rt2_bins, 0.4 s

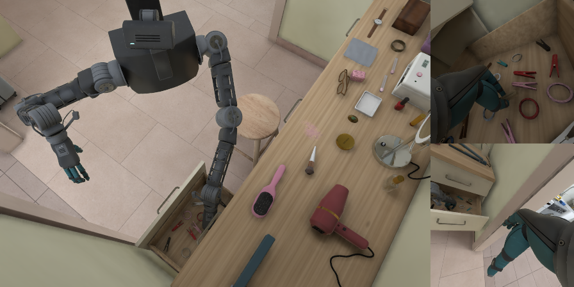R 391 -400 501, 0 0 -100, 100 0 0, 96, tips 15 -12 123, 21 106 124, 4 106 125, -13 107 122. L 685 -33 41, 0 0 -100, -91 42 1, 2, tips 16 -34 125, 17 -59 126, 7 -45 63, -10 -43 56. Base. Camera 894 -40 1489, -38 12 -92, 34 94 -2

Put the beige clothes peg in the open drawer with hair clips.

0 128 128 128 128 128 128 0 128 128 128 128 128 128 128 128 128 128 128 128 130 128 110 128 128 128 255 128 128 128 128 128 128 128 128 128 128 128 128 128 128 128
